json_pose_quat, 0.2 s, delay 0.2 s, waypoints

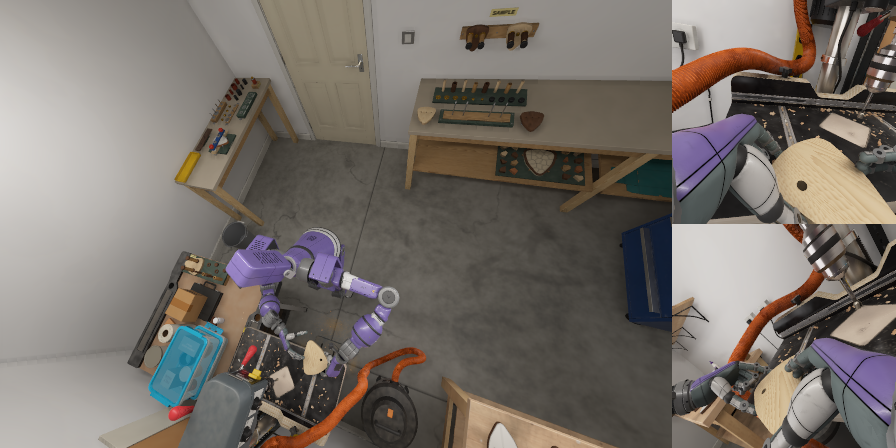R 418 148 247, -20 94 -28, 98 19 -3, 96, tips 15 -12 123, 21 106 124, 4 107 126, -13 108 121. L 467 270 221, 11 -66 -75, -99 -15 -1, 50, tips 13 -2 125, 15 -91 127, 6 -43 65, -10 -41 57. Base. Camera 180 548 1553, -30 -31 -90, -30 93 -21
{"right": {"position": [0.418, 0.148, 0.247], "rotation": [0.471, -0.515, -0.613, -0.371], "gripper": 0.096, "thumb": [0.015, -0.012, 0.123], "index": [0.021, 0.106, 0.124], "middle": [0.004, 0.107, 0.126], "ring": [-0.013, 0.108, 0.121]}, "left": {"position": [0.467, 0.270, 0.221], "rotation": [0.230, 0.708, -0.610, 0.272], "gripper": 0.050, "thumb": [0.013, -0.002, 0.125], "index": [0.015, -0.091, 0.127], "middle": [0.006, -0.043, 0.065], "ring": [-0.010, -0.041, 0.057]}, "base": [0.000, 0.000, 0.000]}

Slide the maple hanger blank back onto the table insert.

{"right": {"position": [0.425, 0.143, 0.247], "rotation": [0.472, -0.511, -0.615, -0.370], "thumb": [0.015, -0.013, 0.123], "index": [0.021, 0.105, 0.124], "ring": [-0.011, 0.104, 0.123]}, "left": {"position": [0.480, 0.260, 0.222], "rotation": [0.231, 0.707, -0.609, 0.274], "gripper": 0.036, "thumb": [0.017, -0.005, 0.125], "index": [0.015, -0.090, 0.127], "middle": [0.006, -0.045, 0.065], "ring": [-0.010, -0.042, 0.058]}}
